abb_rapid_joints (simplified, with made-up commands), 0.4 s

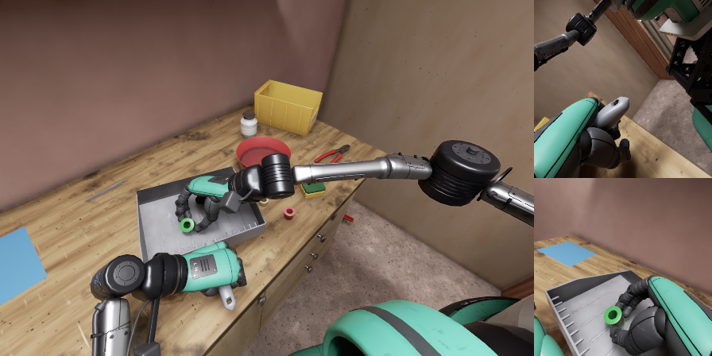R joints 95 -19 -90 67 -119 40 -117, 407 388 111, -11 43 -89, 73 65 22, 22, tips 15 28 124, 24 66 126, 6 63 125, -10 43 56, -22 42 51. L joints -31 47 47 125 116 -92 -74, 281 317 48, 11 -29 -95, -10 95 -30, 0, tips 14 -43 119, 21 -42 64, 5 -40 64, -9 -32 64, -18 -30 61. Torso joints 251. Camera 91 331 539, 68 -22 -70, -24 -97 6
T_ROB_R: MoveAbsJ [94.6,-18.8,-90.2,67.3,-119.4,40.5,-117.0], v10, fine, tool0;
T_ROB_R: g_MoveTo 21.6;
T_ROB_R: Set_thumb [15.3,27.9,124.0];
T_ROB_R: Set_index [23.6,66.0,125.6];
T_ROB_R: Set_middle [6.3,63.1,125.0];
T_ROB_R: Set_ring [-9.9,43.2,55.6];
T_ROB_R: Set_little [-21.7,41.6,50.8];
T_ROB_L: MoveAbsJ [-30.5,46.8,47.0,124.7,115.8,-92.3,-74.3], v10, fine, tool0;
T_ROB_L: g_MoveTo 0.0;
T_ROB_L: Set_thumb [13.5,-43.0,118.7];
T_ROB_L: Set_index [21.2,-41.8,63.9];
T_ROB_L: Set_middle [5.3,-39.7,64.1];
T_ROB_L: Set_ring [-8.8,-31.9,64.1];
T_ROB_L: Set_little [-18.3,-30.3,60.8];
Set_torso [251.3];

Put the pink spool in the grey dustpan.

T_ROB_R: MoveAbsJ [100.1,-15.9,-86.5,70.6,-113.7,44.8,-119.5], v150, fine, tool0;
T_ROB_R: g_MoveTo 49.0;
T_ROB_R: Set_thumb [15.2,13.7,124.0];
T_ROB_R: Set_index [23.6,80.3,125.7];
T_ROB_R: Set_middle [6.3,79.8,125.0];
T_ROB_R: Set_ring [-9.9,41.4,61.3];
T_ROB_R: Set_little [-21.2,39.5,54.4];
T_ROB_L: MoveAbsJ [-30.6,46.5,47.4,125.2,115.5,-92.2,-74.5], v10, fine, tool0;
T_ROB_L: Set_thumb [14.2,-45.6,117.8];
T_ROB_L: Set_index [21.5,-42.6,62.1];
T_ROB_L: Set_middle [4.7,-40.1,61.5];
T_ROB_L: Set_ring [-9.5,-31.6,64.1];
T_ROB_L: Set_little [-16.0,-31.7,56.7];
